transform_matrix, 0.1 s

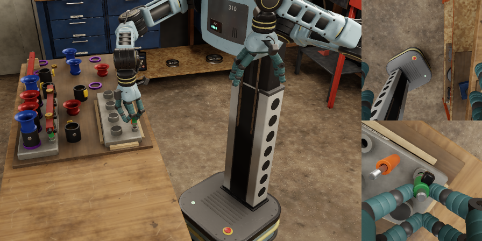R 527 -39 957, 0 1 -100, -10 99 1, 10, tips 19 -14 129, 19 13 129, -19 5 127, -19 -4 127. L 356 354 1210, 0 0 -100, 87 -50 0, 112, tips 19 66 131, 19 -66 131, -19 -66 131, -19 66 131. Base. Camera 1156 972 1702, -55 -64 -54, -76 65 1
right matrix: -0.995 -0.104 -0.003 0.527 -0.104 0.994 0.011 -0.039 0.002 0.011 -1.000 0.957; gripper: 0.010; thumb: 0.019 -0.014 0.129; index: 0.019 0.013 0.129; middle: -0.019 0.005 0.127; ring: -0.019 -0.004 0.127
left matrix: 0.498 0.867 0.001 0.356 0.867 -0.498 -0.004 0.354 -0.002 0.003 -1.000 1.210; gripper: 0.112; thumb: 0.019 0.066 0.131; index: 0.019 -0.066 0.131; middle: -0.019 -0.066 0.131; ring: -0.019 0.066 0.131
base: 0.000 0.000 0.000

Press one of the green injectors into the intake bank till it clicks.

right matrix: -0.995 -0.104 -0.003 0.527 -0.104 0.995 0.011 -0.039 0.002 0.012 -1.000 0.948; gripper: 0.000; thumb: 0.019 0.015 0.111; index: 0.019 -0.030 0.093; middle: -0.019 -0.030 0.096; ring: -0.019 0.031 0.096
left matrix: 0.498 0.867 0.001 0.355 0.867 -0.498 -0.002 0.354 -0.001 0.002 -1.000 1.210
